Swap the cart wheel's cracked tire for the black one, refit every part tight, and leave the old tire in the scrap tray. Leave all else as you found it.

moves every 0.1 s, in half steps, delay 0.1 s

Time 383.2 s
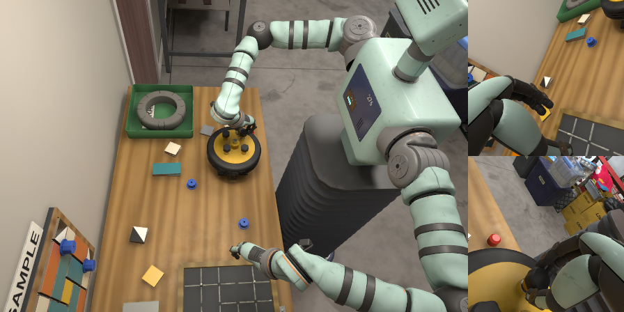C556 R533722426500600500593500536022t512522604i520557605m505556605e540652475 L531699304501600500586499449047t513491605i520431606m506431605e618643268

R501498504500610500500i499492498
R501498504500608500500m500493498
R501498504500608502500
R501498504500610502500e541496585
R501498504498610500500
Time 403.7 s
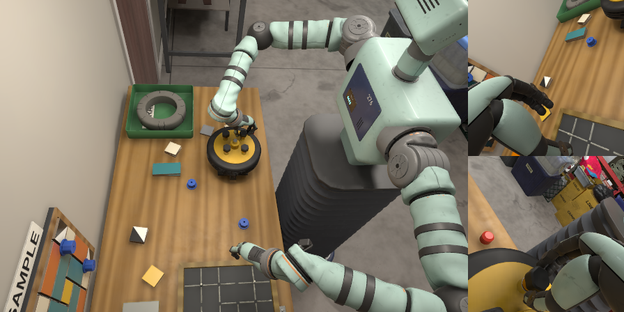C556 R533722426501600499591500542027t513519604i520559606m506559605e541653477 L531699304501600500586499449047t513491605i520431606m506431605e618643268

R502496502502476502500t500504500i500500499m500496500
Rt500501500i500500499m500496500
Ri500496499m499500500
R500498502500536500500t500506498i499493499m500498499
R500498502500582500500t500510498i499492499m500497499
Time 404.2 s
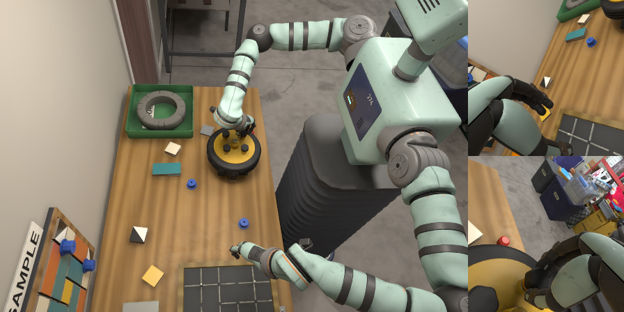C556 R533722426500600500582500557024t513521605i520558605m505557605e540653472 L531698304500600500586499449047t513491605i520431606m506431605e618643268

R501498504500604500500t501510497m500495498
R501498504500608500500t501509498
R502498502500608500500t502510497i499492498
R502498502500608502500t503511497m500495498e532504580
R501498504500610502500t503512497i499491498
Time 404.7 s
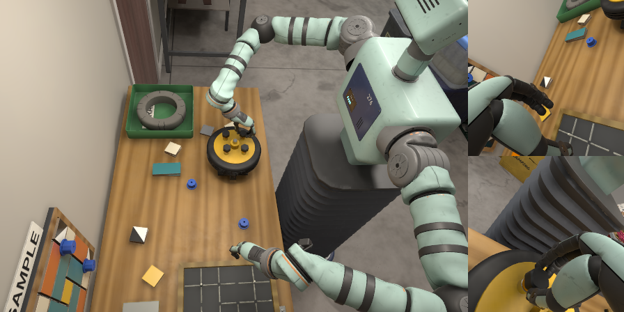C556 R532722426500600501593500462021t512522604i521556606m505556605e544655488 L531698304501600500586499449047t513491605i520431606m506431605e618643268

R501498504500610500500
R501500504498608500500e542484572
R501500504500608502500
R501500504500600502500
R503500505498588502500
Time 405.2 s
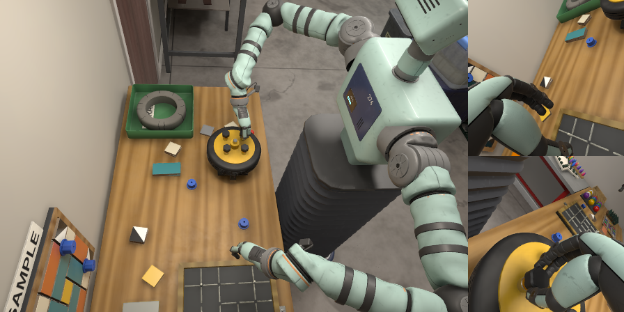C556 R532722427500600502514502401021t513523604i521556606m506556604e554651508 L531698304500600500586499449047t513491605i520431606m506431605e618643268

R505500503498584500500e529518529
R508500502500590500500e547578530
R505500503502598502500e546598516
R503500503501604504500
R504498501499610504500
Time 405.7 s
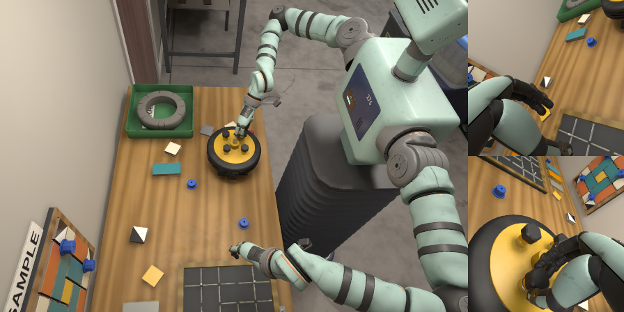C556 R532723427502600501433502426021t512523604i521556606m505556604e563660515 L531698304501600500586499449047t513491605i520431606m506431605e618643268

R504498501499612504500
R502498500502610502500
R502498500502604502500t504512497
R504498501502598502500t504510498i498493498m500496499e512590404
R502498500503564503500t501504499i499497499m500498499
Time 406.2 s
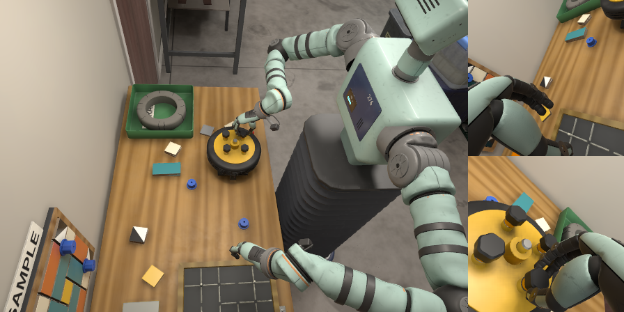C556 R533723427501600499402501520021t513522604i521556606m506556604e565684500 L531699304501600500586499449047t513491605i520431606m506431605e618643268

Rt499500500i500501500m500501500
R502498500502504502500t499499500m500502500
R502498500500498500500t500499500i500502500m500502500
R502498502500464500500t500498500i500502500m500502500e497476534
R502498502500420500500t500497500i500503500m500503500
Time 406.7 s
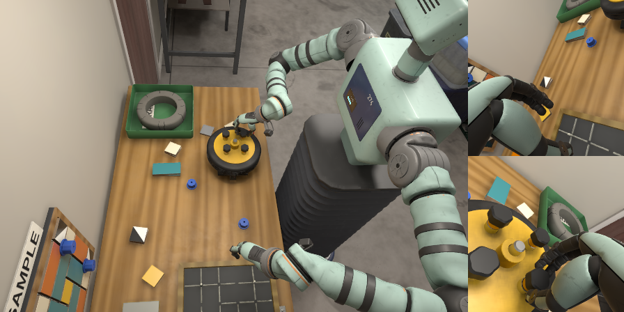C556 R533723427501600500406501534025t512520604i521558606m505558604e567692491 L531698304500600500586499449047t513491605i520431606m506431605e618643268

R502496502500396500500
R501496504500388500500t501498500i500503500
R501496504498388500500
R502496502498390500500i499501499
R502496500498392500500
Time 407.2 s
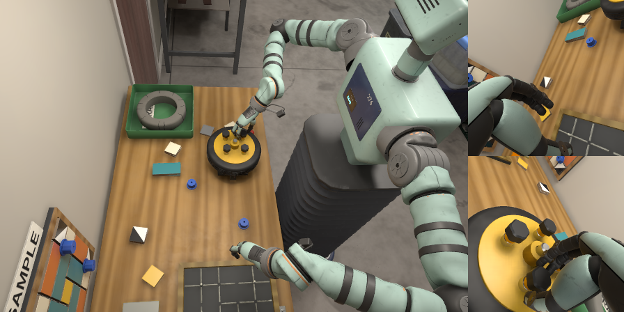C556 R533723427500600501420501440031t512518604i521562606m506561605e566671512 L531698304500600500586499449047t513491605i520431606m506431605e618643268

R500496500498396498500m500501501
R498494502498402498500
R496494501498406500500
R498494502498404500500
R502494500498396498500
